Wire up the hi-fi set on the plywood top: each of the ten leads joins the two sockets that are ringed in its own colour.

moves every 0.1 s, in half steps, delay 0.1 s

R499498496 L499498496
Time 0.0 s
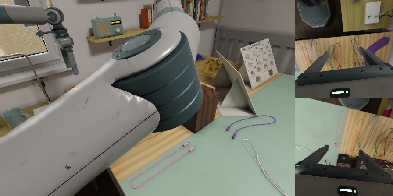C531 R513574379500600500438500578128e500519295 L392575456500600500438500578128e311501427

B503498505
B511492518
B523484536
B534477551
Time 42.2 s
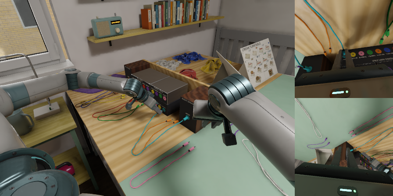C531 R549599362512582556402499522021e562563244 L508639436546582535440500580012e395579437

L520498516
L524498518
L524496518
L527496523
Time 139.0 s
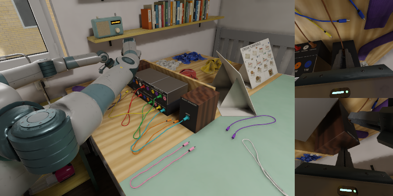C531 R464600548495569573404476516002e470563415 L452628534548581534442500582012e350571461

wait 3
L500502500500500500510
L500502500500500500509
hold
hold
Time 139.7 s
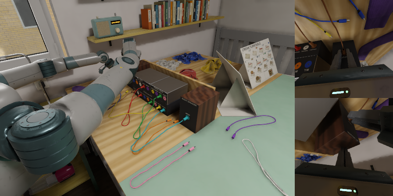C531 R464600548495569573404476516002e470563415 L452628534548581535442500582021e350571461

R499540491 L497498499498500501500
R499524491 L486486493497500502500
R498500487 L476472482497498502500
R501466473 L469464465498492501500
R507436450495500503500 L473468448498484501500
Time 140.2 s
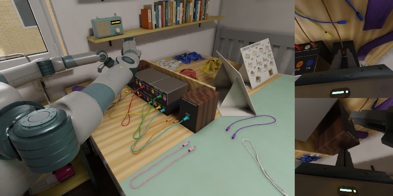C531 R464600548494570571404475516003e470562415 L449626533547581534442500581021e348570462

R525422418496498505500 L482480433500472500500
R546436392496496508500 L492496426500462500500
R565468382494492509500e637522432 L498516425500456500500
R576488384493492512500 L502528427498454501500
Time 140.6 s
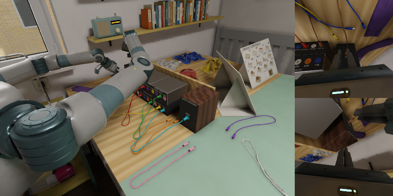C531 R469590536492572569405474516003e487563409 L446623522541581541429500570021e339567463

R579498385492490513500 L501530430498456501500e529506497
R578502383490490514500 L500526432498460501500
R578498383490490514500 L499516448500468500500
R578500383489490512500 L499510462500478500500
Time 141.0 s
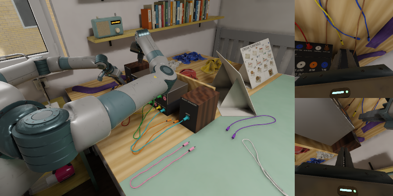C531 R480589519485573566406469513003e509567395 L447628512531582549415500553021e342568463

R578498383491490511500 L498506479500488500500
R579500385491490511500e576514413 L498504487498494501500
R579500385491490511500
R578498383491490511500
